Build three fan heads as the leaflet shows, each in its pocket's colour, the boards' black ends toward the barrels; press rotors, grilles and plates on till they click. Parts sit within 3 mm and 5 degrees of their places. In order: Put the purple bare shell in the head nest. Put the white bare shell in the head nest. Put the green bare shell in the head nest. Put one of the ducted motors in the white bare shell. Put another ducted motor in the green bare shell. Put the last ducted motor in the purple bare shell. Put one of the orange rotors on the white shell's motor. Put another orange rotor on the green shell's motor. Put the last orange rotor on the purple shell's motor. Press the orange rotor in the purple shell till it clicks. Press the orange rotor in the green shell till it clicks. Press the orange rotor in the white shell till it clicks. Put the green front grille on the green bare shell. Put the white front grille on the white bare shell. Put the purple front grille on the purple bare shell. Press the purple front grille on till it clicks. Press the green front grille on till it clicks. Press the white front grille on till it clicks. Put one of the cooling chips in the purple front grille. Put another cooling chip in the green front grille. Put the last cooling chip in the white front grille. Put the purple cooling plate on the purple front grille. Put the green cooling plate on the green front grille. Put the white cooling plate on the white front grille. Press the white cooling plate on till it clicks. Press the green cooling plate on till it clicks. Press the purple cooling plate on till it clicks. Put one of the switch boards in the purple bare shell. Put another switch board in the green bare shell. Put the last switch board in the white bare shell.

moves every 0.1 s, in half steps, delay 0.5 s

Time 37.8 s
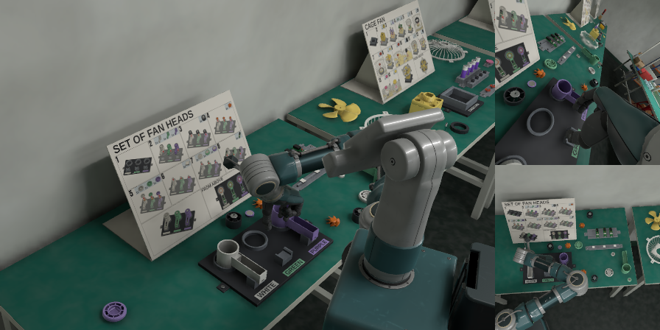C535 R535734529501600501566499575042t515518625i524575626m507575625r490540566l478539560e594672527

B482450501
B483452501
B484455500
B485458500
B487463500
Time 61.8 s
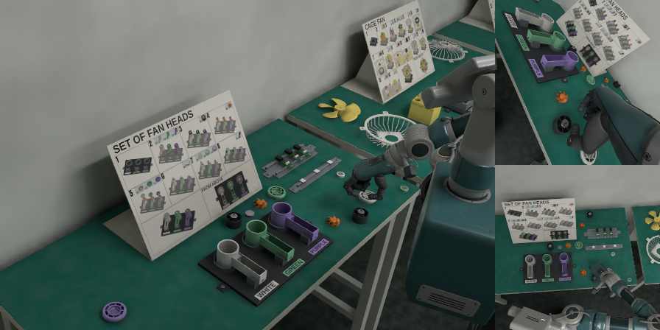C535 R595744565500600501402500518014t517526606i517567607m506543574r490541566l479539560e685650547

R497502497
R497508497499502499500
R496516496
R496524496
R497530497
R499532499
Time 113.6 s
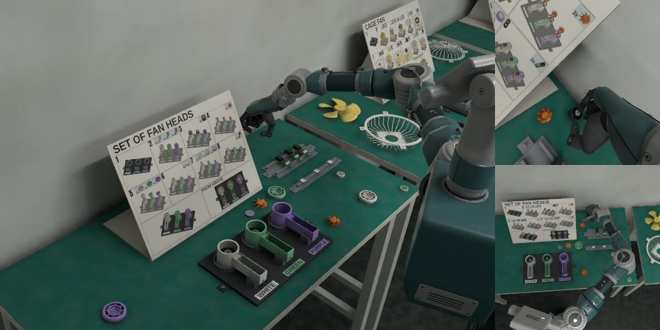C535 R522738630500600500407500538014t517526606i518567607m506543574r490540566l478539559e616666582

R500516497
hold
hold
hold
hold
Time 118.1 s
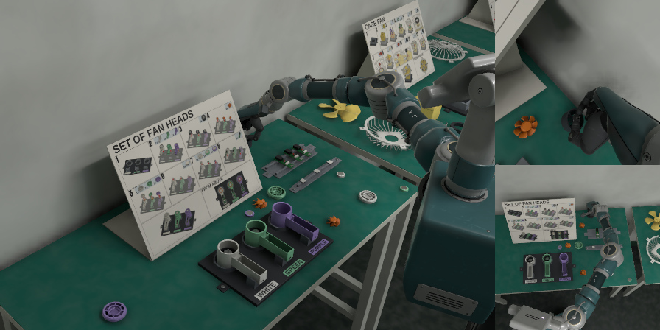C535 R516746637501600501410500544006t518531607i519560608m507544566r490541559l478541554e600672580

R543466398499498499500i501495497m500501498r500500498l500501498
R540470396
R539474394
R534474393
R530476391500500497500
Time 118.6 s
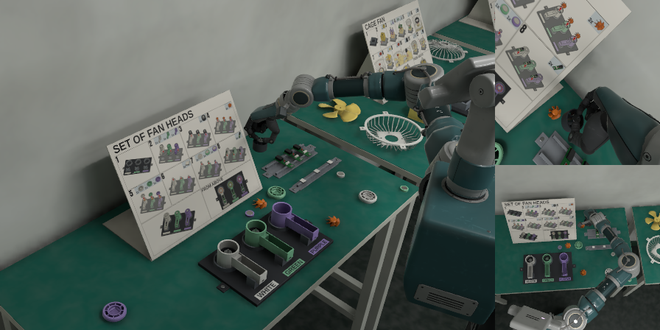C535 R526738620501600501410500544006t518531607i518560608m507544567r490542560l478540554e623665582

R526480390
R523486390
R519490388
R513498391
R506510398
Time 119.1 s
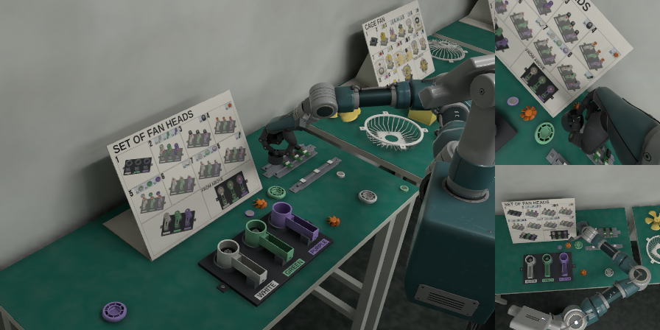C535 R536730591500600501410499543006t517531607i518560608m507545565r490542558l478541552e640668580

R500524418
R497536443
R499538467
R499532484t500501499i501496498e486496500
R501520493m500499501r500500501l501499501
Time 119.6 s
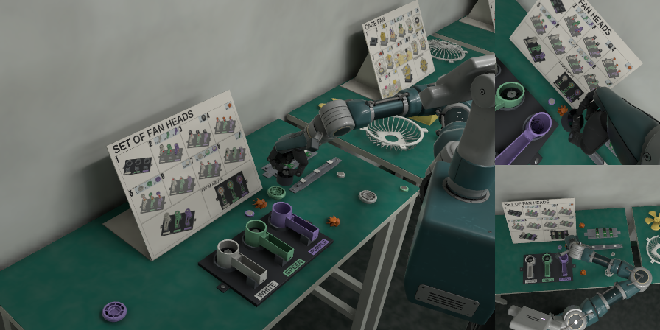C535 R541727563501600501410500543006t517531607i518560608m507545565r490542558l478541552e641669580

Rt499501499m500499502r500500502l501499502
hold
hold
hold
hold
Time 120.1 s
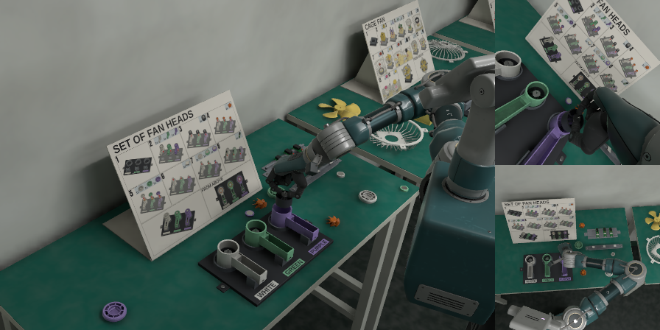C535 R540735553501600501410500543006t518531607i518560608m507545565r490542558l478541552e633668581

R499500499
R497500500
hold
R501500499
hold
hold
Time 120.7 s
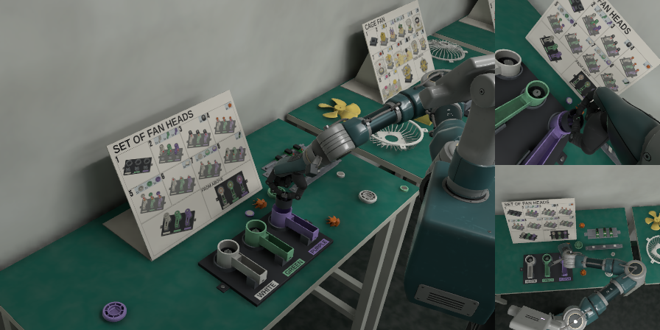C535 R540736553501600501410500543006t517531607i518560608m507544567r490542560l479540554e633668581

R500504497
R500510497500500503500
R500520497
R501526499
R500528497
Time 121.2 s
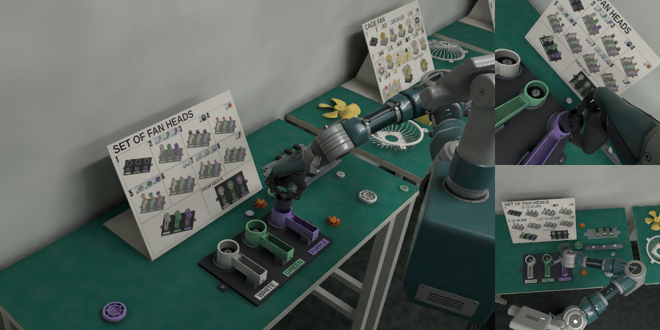C535 R540736554501600501410500543006t517531607i518560608m507544567r490542560l479540554e633668581

R501528496
R501524496
R501520499
R501514499
R501510499
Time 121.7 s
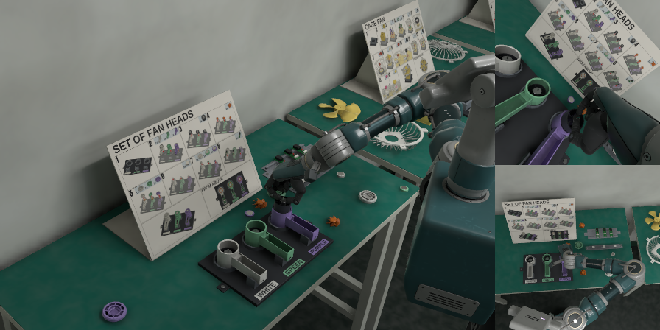C535 R540740554500600501410499543006t517531607i518560608m507544567r490542560l479540554e632668582

R500504497
hold
hold
hold
Rt500501499i500498499m500500501
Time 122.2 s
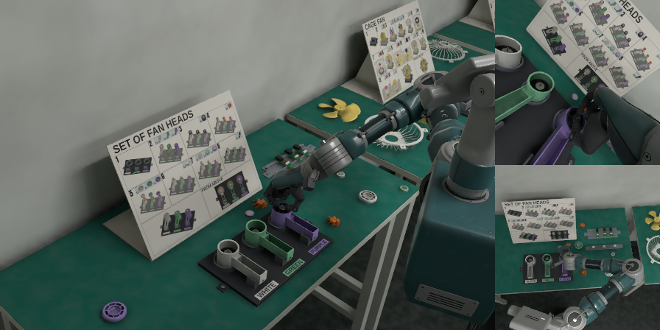C535 R540746553500600501410500543006t517531607i518560608m507544567r490542560l479540554e630669582

Ri500499500m500500501
Rt500499500i500501500m500500499
Rt500498500m500500499
Rt500497501i500503500
Rt500497501i500503500
Rt499495500i499505500
Rt499495500i499505500
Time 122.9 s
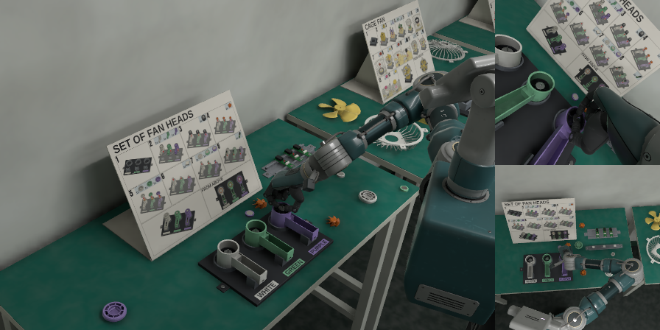C535 R540747553500600501410499543006t517531607i518560608m507544568r490542560l479540554e630670582

Rt499495500
Rt500496501
Ri500503501
R501494499t501499500i500502500m500500507r500498506l500499505
R503484500t501502499i500498499
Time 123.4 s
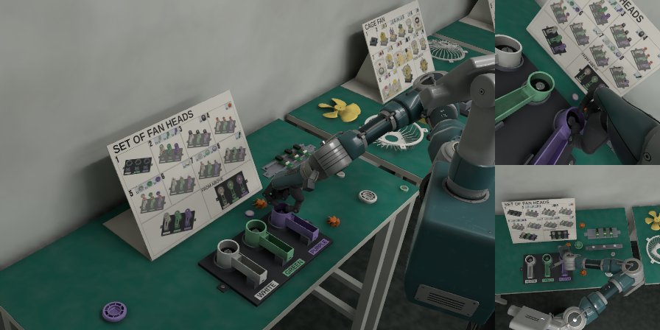C535 R540747553500600501410500543011t516527606i518563607m507544567r490542560l479540554e630669582

R507470504t501506498i501494498m500500502r500500502l500500501
R513460513t501509497i501491497m500500497r500500497l500500498
R522462531t500501501i499503502m499500502r500500501l500499501
R527468552m499500502
R528480574i499506502m500500502l500500502
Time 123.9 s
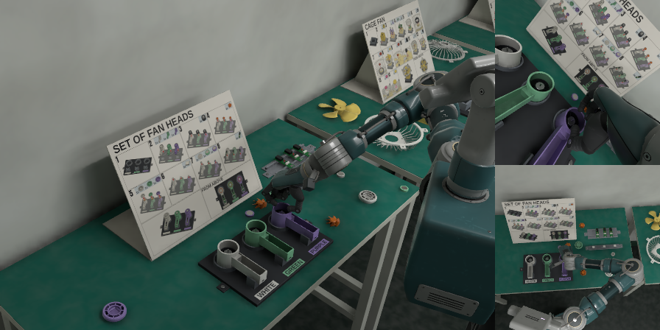C535 R540746554500600501410500543016t517524606i518567607m507543571r490540563l479540557e630669582

R524488589m500500501
R512500600
R501508606
R485514605
R474516602
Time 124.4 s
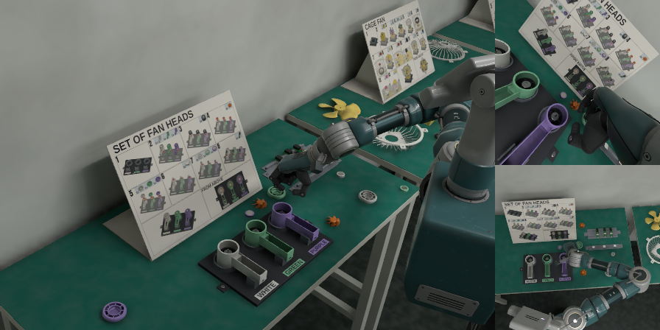C535 R544738562500600501410500543011t517528606i517566608m506543573r491540565l479539559e641670580

R459520595
R447522589e431486521
R436526580
R428526572
R425530555
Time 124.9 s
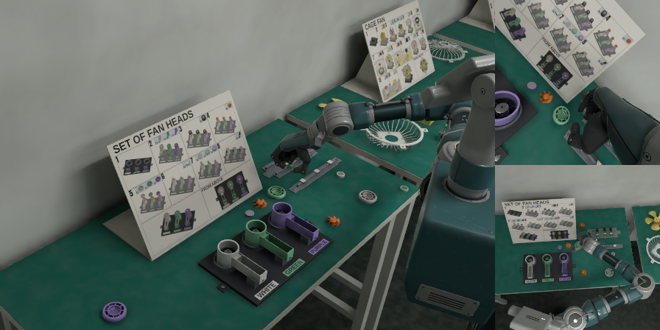C535 R545739588500600500410500543012t517528606i517567608m506543574r490540566l478539559e649671577

R428530541
R440532525
R452530514
R470526504
R486520500
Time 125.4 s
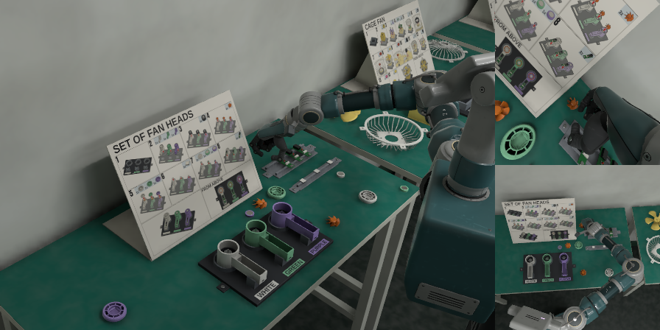C535 R530746611501600500410500543012t517528606i517567608m506543574r490540566l478539559e630669582

R497512497e477488500
R501504496499500501500e483484500
hold
hold
R504504496501502499500
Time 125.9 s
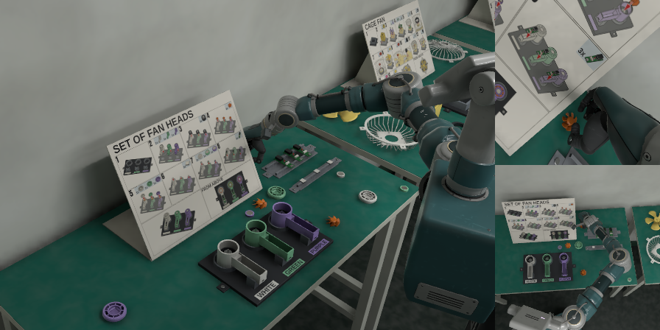C535 R517754617501600501410500543012t517528606i517567608m506543574r490540566l478539559e611672582

R504508496
R503514494501500499500
R503514497
R501512496
R501508496
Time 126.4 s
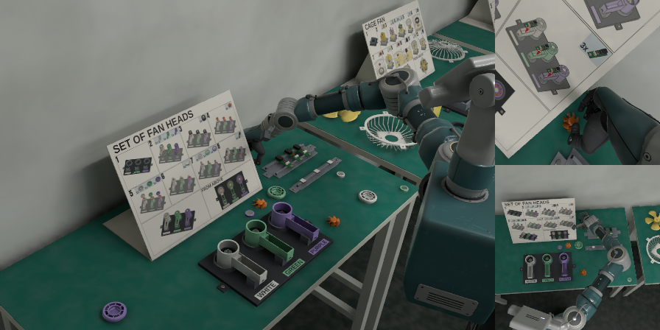C535 R517755617500600500410500543012t517528606i517567608m506543574r490540566l478539559e609670582

hold
R503500497
hold
hold
hold
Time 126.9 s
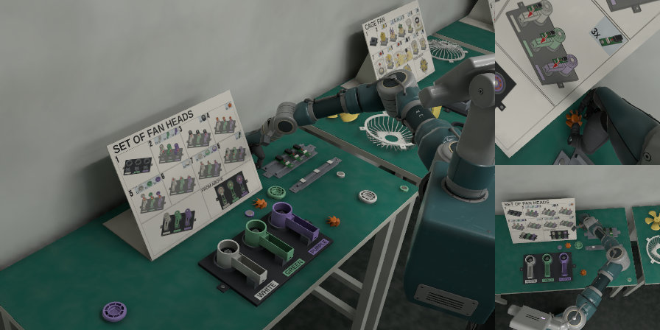C535 R517759617501600501410501543012t517528606i517567608m506543574r490540566l478539559e608671582

hold
R504500496
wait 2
Ri500499501
hold
Rt500503500i500497500
Rt500505500i500495500
hold
Ri501495500
Ri501495500
Rt500502500
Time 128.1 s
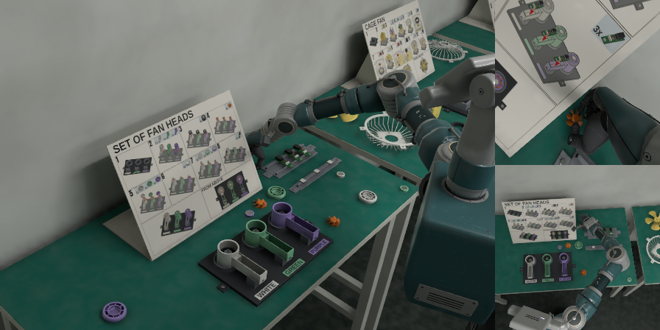C535 R517759617501600501410500543012t517527607i517567608m506543574r490540566l478539559e608671582

Rt500502500i500495501
Rt500503500i499501500
Rt501500499i500499499
Rt501502498i501497498m500500498r500500498l501500498
R501498496m500500497r500500497
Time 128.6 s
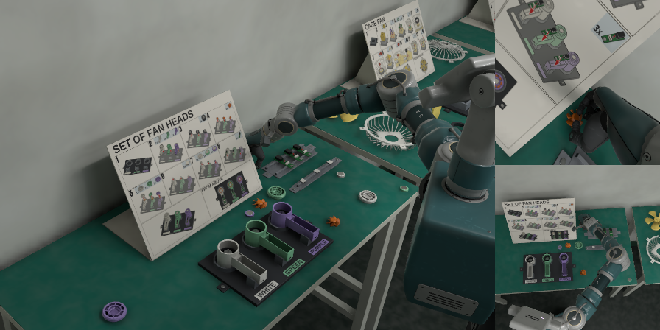C535 R518759617501600501410500543004t517533607i518560608m506543574r490540566l478539559e608671582

R501492496t500503499i500496499m500500497l501500497
R501482496i500496499m500500497r500500497
R501466496t500504498m500500497r500500497l500500498
R503454494t501503499m500500497l500500498
R507444490t500502499i500497499r499501498l500501498
R513434487m500501499l500501499
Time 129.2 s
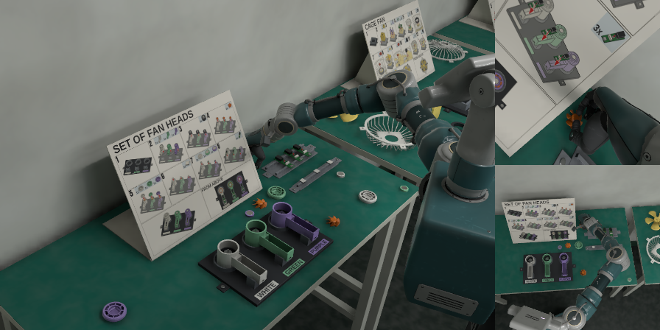C535 R518759617501600501410500543003t517533606i519559607m506543573r490540565l479539558e608671582

R521424482500498500500l500501500
R531420472r500501501e554480500
R544420456501496499500e571484497
R554422441
R560432427499496499500i501497498
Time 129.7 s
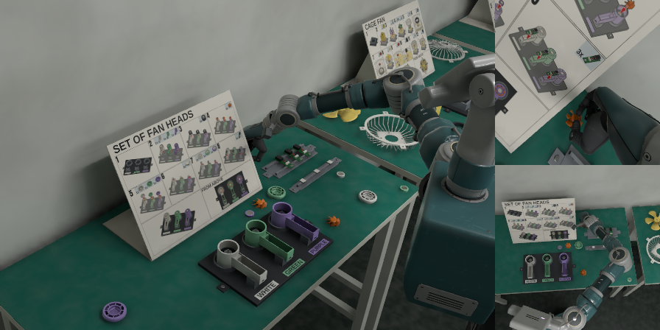C535 R518751616501600501410500543003t517533607i518558608m506543568r490540560l479540554e612668582

R561444414499494499500t500504498i501496498r500500499
R554458401499492499500m500500499
R549470393499492499500i501495498r500501498l500500499
R537482387499492499500t501505498m500500498
R527490383500492497500r500501498l500501498
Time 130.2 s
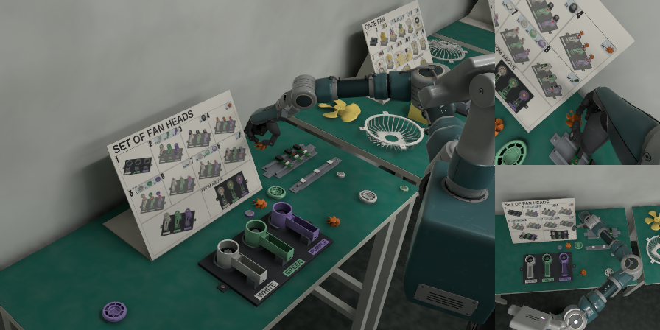C535 R527731608501600502409500542003t517533607i518558608m506544567r490541560l478541554e629665582

R516498380500490497500
R505500380499490499500
R492506378499490499500
R479508380499492499500e435470514
R468512382499492499500e408460515
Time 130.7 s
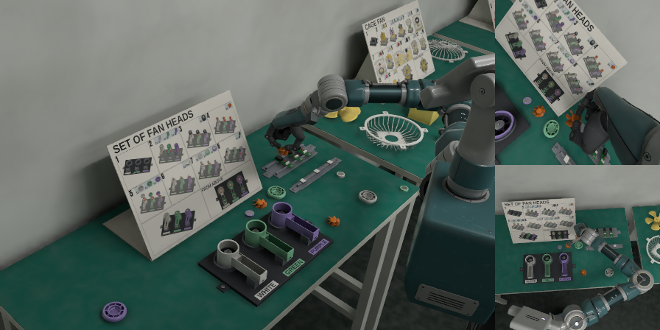C535 R540721583500600502407500537003t517533607i519558608m506544566r490542559l478541553e645670579

R458514390500492500500e394454512
R448520394500492500500e374462504
R440520399500492500500e363470492
R430524406497492500500t500503499i500496498e363480481
R424528415497492500500i500497498m500500501r500499501l501499501e369490470
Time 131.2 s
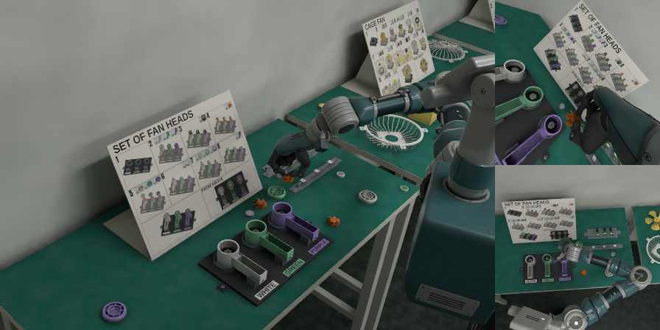C535 R540721556501600502405501530003t517533607i519558608m506544565r490542558l478542552e637667581

R423534428m500500502r500499502l501499502e380502464
R425538439500496500500t500503498e394512461
R438542457t500504498e422520470
R456542473500498503500i501496498e448524476
R476536487
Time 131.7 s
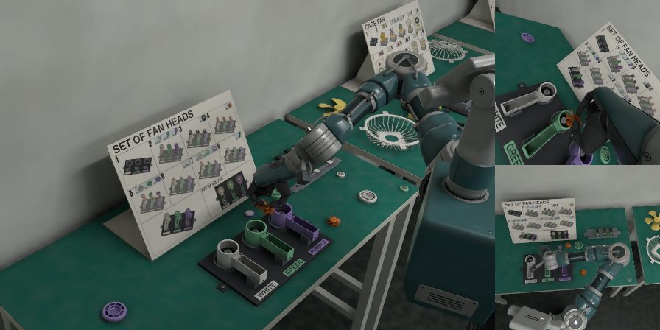C535 R525727527502600502403501522003t517533607i519558608m506544565r490542558l478542552e603657580

R490528493m500500499r500501499l500500499
R497514497t500503498i500497498
Rm500500501r499500500l500500501
Rr500499501
hold
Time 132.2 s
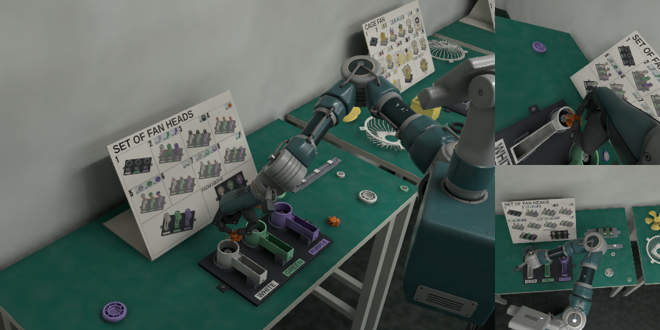C535 R507737514502600501402502519003t517533607i518558608m506544567r490541560l479541554e579659571

hold
hold
hold
R500498500
hold
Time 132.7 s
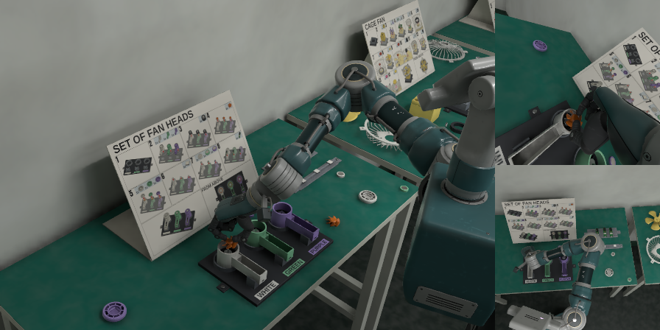C535 R506741514501600501402501519003t517533607i518558608m506544567r490542559l478541554e577662571

hold
R500500497
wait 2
R500500497501500504500
R500506497500498506500
R501514499500498506500
R501520499
R501524499500500503500
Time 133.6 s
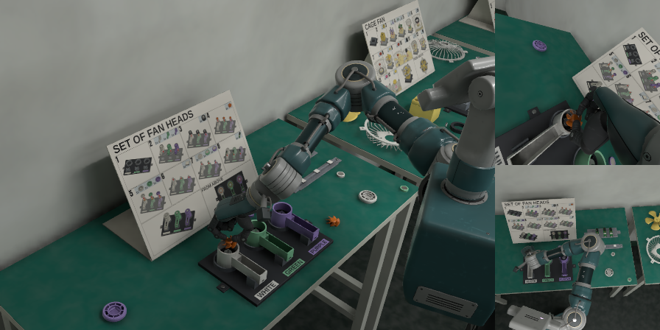C535 R506741514501600501402501519003t517533607i518559608m506544567r490541560l478541555e577662571

R500522497
R501516499
R501510499
hold
hold
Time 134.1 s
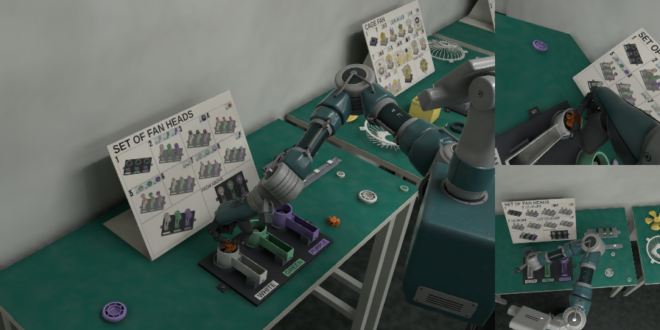C535 R505744514498600501402497518003t517533607i518559608m506544567r490541560l478541555e577664571

Rt500502500
Rt500501500i500499500
Rt500499500i500501500
Rt500498500i500502500
Rt500497501i500503500
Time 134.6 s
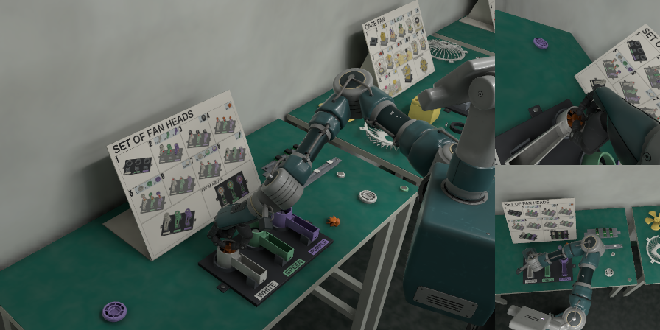C535 R505747514497600501402497518003t517533606i518559608m506544567r490541560l478541555e577667571

Rt500496501i500503500
Rt500493501i499507500m500500501r500500501l500500501
Rt500492501i499507500m500499504r500500502l500500502
Rt500493501i499506500m500499505r500500503
Ri499505500m500500504r500500503l500500502
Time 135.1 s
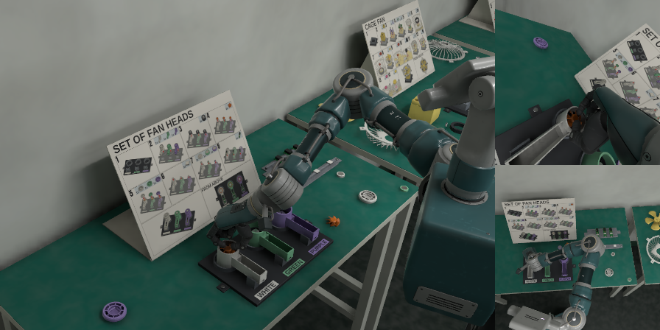C535 R505747514497600501402497518004t517533606i518560608m506544568r490541560l478541555e577667571

Rt500499500i499501500m500500503r500499504l501499503
R503494497t500502500i500497500m500500501
R503484497t500506499i501492498m500500498r500500499l501499499
R503468503t501510497i502489496m500500497r500500497l500500497e508476503
R506458511m500500497l500500497
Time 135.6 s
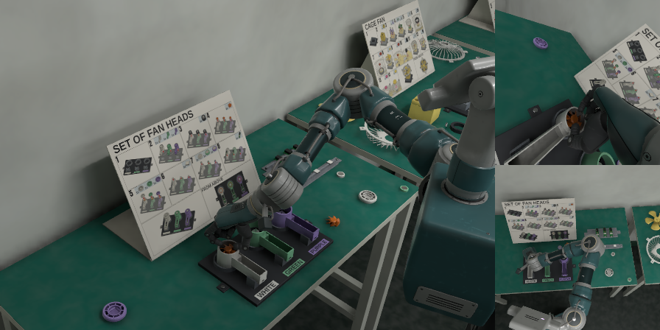C535 R505747514497600501402497518014t517526606i517568607m506543572r490541562l478540557e577667571

R513458530t500496501i499505502m500500502r500500502l500500502
R520466551m500500502r500500502l500500502
R525476576501500499500m500500502r500500502
R532490589m500500502r500500501l500500501e586492530
R535502598t500499501e592498527
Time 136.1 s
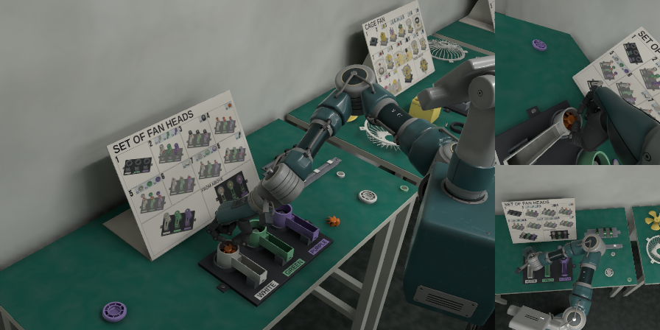C535 R506742515497600501402497518003t518533604i519560605m506543571r491540563l479539557e578665572

R535506601499500499500e597506524
R535512603e595512519
R535516603
R535522601501500499500e582526509
R533528599
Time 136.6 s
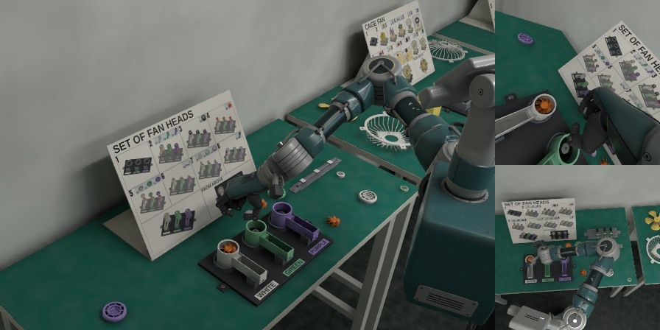C535 R512737532498600502402498518012t517528606i517566607m506543574r491540565l479539559e594660578

R531536591
R527540575501502499500
R520546551
R511546531
R506538514
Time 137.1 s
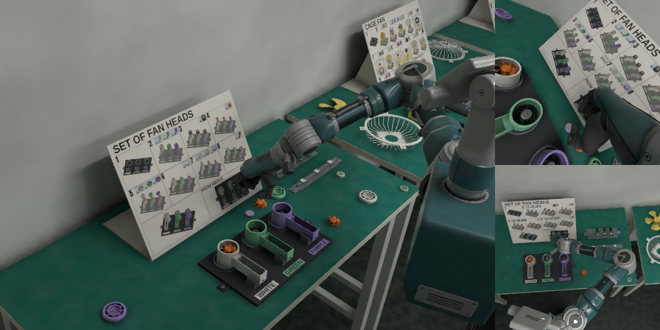C535 R521741559499600501402499518012t517527607i517566607m506543574r491540566l479539559e617664582

R503526503
R503512497
hold
R501500499500500500500
hold
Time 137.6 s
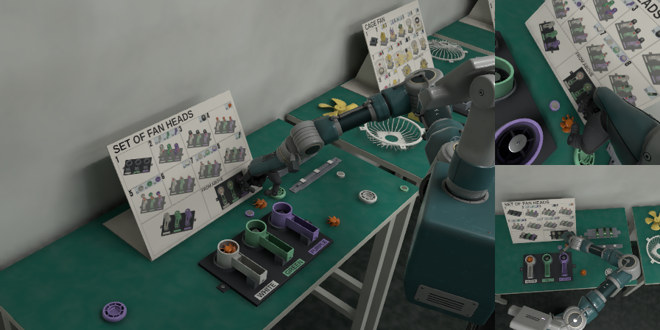C535 R526752574500600501402500518012t517527607i517566607m506543574r491540566l479539559e624668582

hold
R501504496
R503508494
R503514494
R501516496
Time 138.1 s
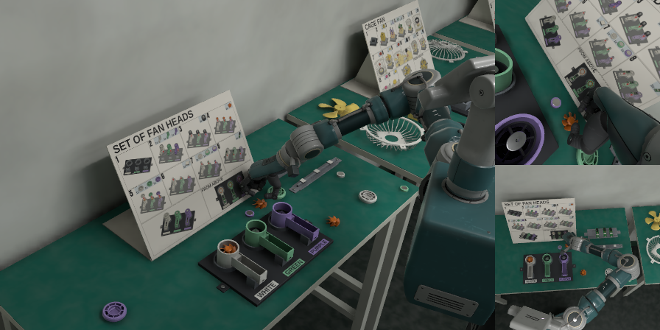C535 R526755575500600501402500518012t517527607i517566607m506543574r491540566l479539559e623669582

R501514499
R500508497
hold
hold
hold
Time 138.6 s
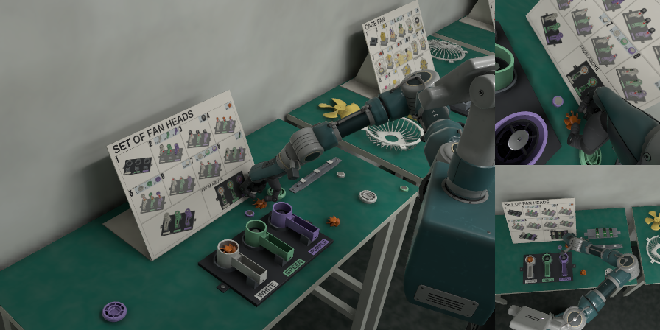C535 R527757574500600501402500518012t517527607i517566607m506543574r491540566l479539559e623670582

Rt500505500i500495501
hold
Ri501495500
Rt500502500i501494500
Rt500497500
R501500499i500495500
Ri500495500
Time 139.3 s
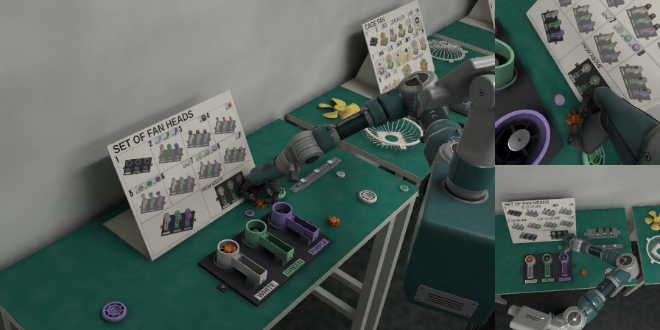C535 R526759574500600501402500518011t517528607i517565608m506543574r491540566l479539559e622670583

Ri501495500
Rt500502499i500499499
Rt500505498i500498498m500500498r499500498l500500499
R503498497m500500497r500500497l501500497
R500490497m500500497r500500497
